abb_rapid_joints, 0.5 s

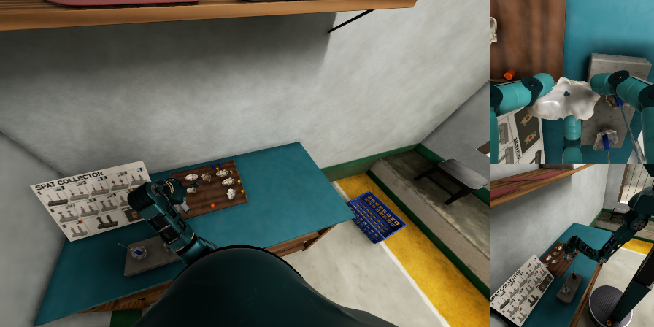R joints -42 21 116 -35 -105 -142, 430 227 203, 6 2 -100, -97 25 -6, 41, tips 0 -28 152, 24 14 152, -27 15 152. Torso joints 776. Base. Camera 106 -7 826, 64 -6 -77, -10 -100 0
MoveAbsJ [-41.8,20.7,116.0,-34.7,-104.7,-141.9], vmax, fine, tool0;
g_MoveTo 41.5;
Set_thumb [0.0,-28.3,152.2];
Set_index [24.3,14.0,151.8];
Set_middle [-26.7,15.4,152.0];
Set_torso [775.6];
Set_base [0.0,0.0,0.0];

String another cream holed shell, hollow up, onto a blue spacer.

MoveAbsJ [-47.8,18.7,127.2,-26.9,-107.0,-155.9], vmax, fine, tool0;
g_MoveTo 26.6;
Set_thumb [0.0,-22.8,150.6];
Set_index [17.6,9.8,149.6];
Set_middle [-18.2,10.3,149.5];
Set_base [-0.1,0.0,0.0];
